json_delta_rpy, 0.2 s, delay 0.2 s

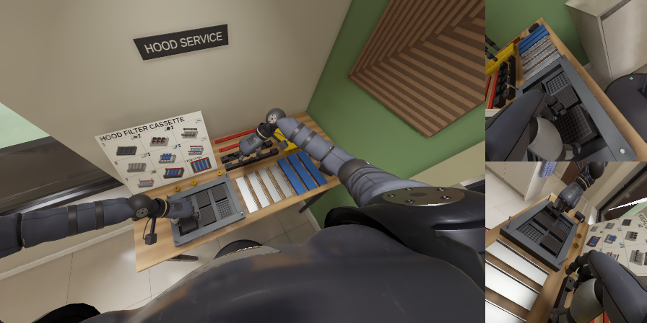R 476 -169 138, 0 0 -100, -7 100 0, 42, tips 15 8 124, 15 86 125, 6 44 74, -10 40 66, -22 39 60. L 323 146 58, -10 10 -99, -7 99 10, 33, tips 15 -14 124, 15 -79 125, 6 -45 62, -10 -43 56, -22 -42 51. Base. Head -18 58. Camera 115 -21 747, 50 -16 -85, -31 -95 0

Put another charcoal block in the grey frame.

{"right": {"grip": 0.43}, "left": {"position": {"x": 0.7, "y": -0.3, "z": -5.2}, "grip": 0.18}}
